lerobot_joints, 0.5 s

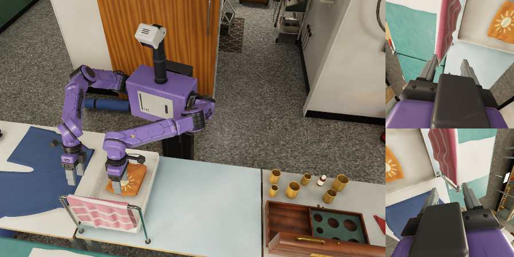R joints 134 7 44 59 -19 -78 -48, 665 -83 1208, 37 10 -92, 90 21 39, 60. L joints 124 12 68 55 -29 -111 -2, 628 102 1212, 20 4 -98, -95 -22 -20, 60. Torso joints 786. Base. Camera 1107 586 2215, -63 -24 -73, -37 93 1
{"right_j1.pos": 134.3, "right_j2.pos": 7.5, "right_j3.pos": 43.5, "right_j4.pos": 59.3, "right_j5.pos": -19.0, "right_j6.pos": -78.1, "right_j7.pos": -48.2, "right_grip.pos": 64, "left_j1.pos": 123.5, "left_j2.pos": 12.4, "left_j3.pos": 68.2, "left_j4.pos": 55.5, "left_j5.pos": -28.8, "left_j6.pos": -110.7, "left_j7.pos": -2.4, "left_grip.pos": 63, "t1.pos": 786.4, "forward.pos": 0.0, "left.pos": 0.0, "turn_left.pos": 0.0}

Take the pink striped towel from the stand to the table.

{"right_j1.pos": 129.9, "right_j2.pos": 5.4, "right_j3.pos": 42.1, "right_j4.pos": 56.0, "right_j5.pos": -25.2, "right_j6.pos": -66.8, "right_j7.pos": -51.9, "right_grip.pos": 64, "left_j1.pos": 119.2, "left_j2.pos": 9.3, "left_j3.pos": 66.7, "left_j4.pos": 47.0, "left_j5.pos": -35.5, "left_j6.pos": -104.8, "left_j7.pos": -10.3, "left_grip.pos": 63, "t1.pos": 786.4, "forward.pos": 0.1, "left.pos": 0.0, "turn_left.pos": 0.0}
